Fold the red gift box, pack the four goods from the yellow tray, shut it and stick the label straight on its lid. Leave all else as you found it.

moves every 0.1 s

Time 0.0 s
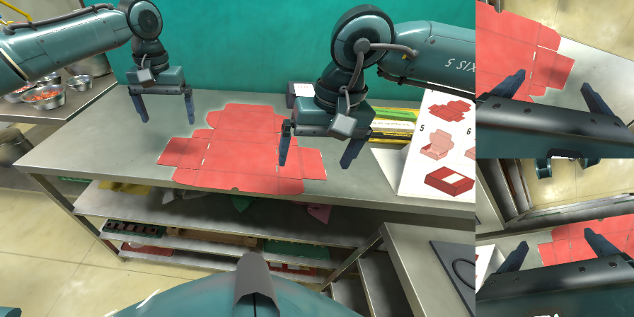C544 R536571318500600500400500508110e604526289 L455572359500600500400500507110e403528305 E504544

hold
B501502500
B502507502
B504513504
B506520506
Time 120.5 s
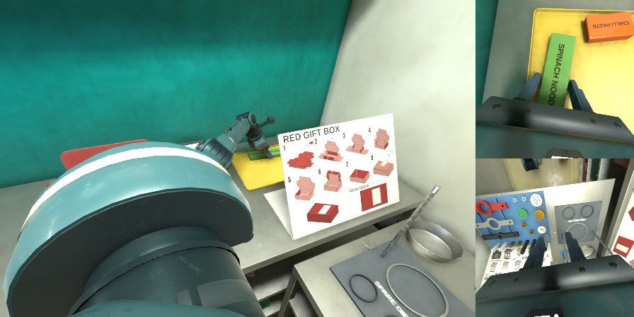C536 R585570259508600504456500590040e597509185 L535626436550583525521516404052e483574352 E563535

hold
hold
L500501500
hold
L500501500500500500490
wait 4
L500489500
L500475500
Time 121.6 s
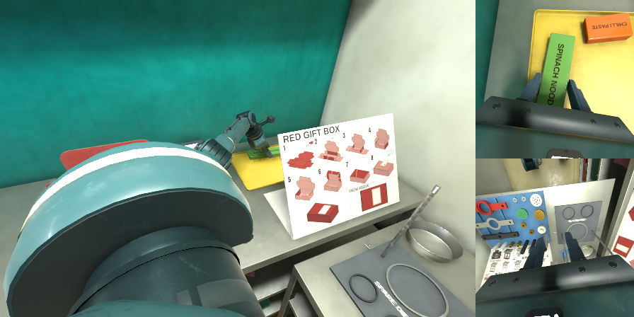C536 R585570259508600504456500590040e597509185 L535624436550583525521516404051e483574352 E563535

L504460499504498497500
L509454496508497493500e469508496
L513456494512497491500
L516462493514497489500
L518466492515497488500
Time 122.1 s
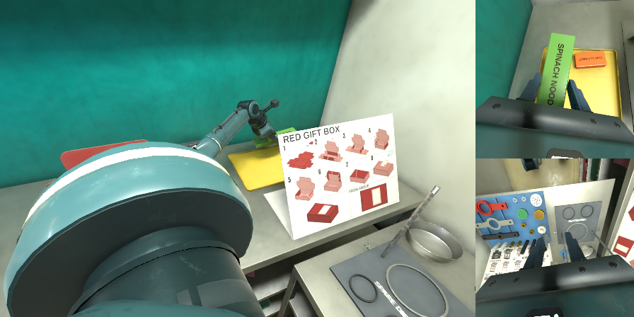C536 R585570259508600504456500590040e597509185 L541603434559569542530530409051e469578350 E563535

L517466492515497488500
L517466492515497488500
L517467492515497488500
L517467492516496488500
L514469489515496489500
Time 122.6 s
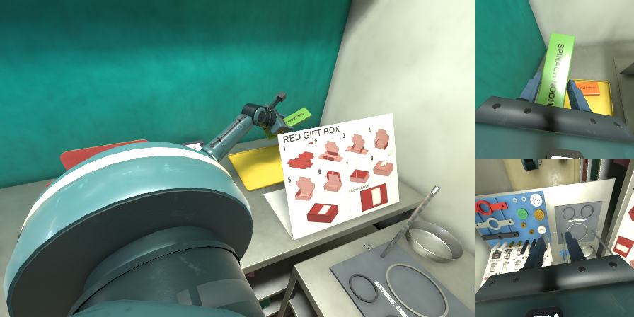C536 R585570259508600504456500590040e597509185 L550585429568540561543546422051e464586344 E563535

L504473479513498491500
L491479469510501494500e485523478
L476492463505503498500e477523473
L467504462499504502500
L462510461496505504500
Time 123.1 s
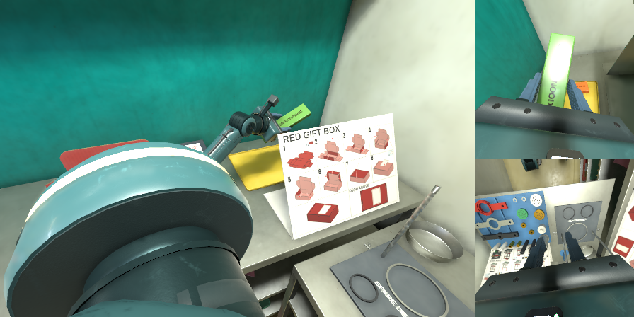C536 R585570259508600504456500590040e597509185 L540579412572530563544550426051e455597332 E563535

L462510460496505505500
L463510460496505505500e463503470
L463511460496505506500
L462512460496506506500
L462511460496506505500
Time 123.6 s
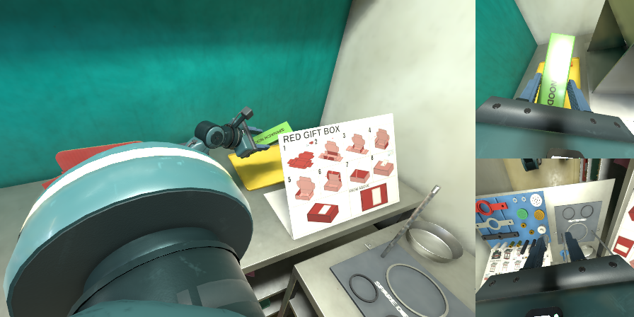C536 R585570259508600504456500590040e598509185 L519584391574541554532549419051e436599315 E563535

L462510460496506505500
L463510460496505505500e473496458
L462511459496505505500
L462511459496506505500
L463511460496506505500
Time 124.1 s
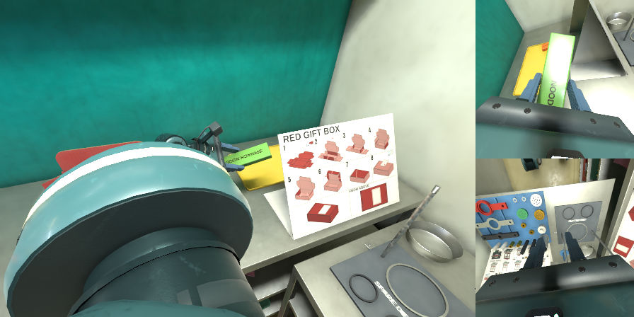C536 R585570259508600504456500590040e597509185 L499589370574551545520546414051e423597292 E563535

L463511459495506505500
L463510459495506504500
L462510460496506504500e499494452
L462511459496505505500e507499453
L463511459496505505500e514502457
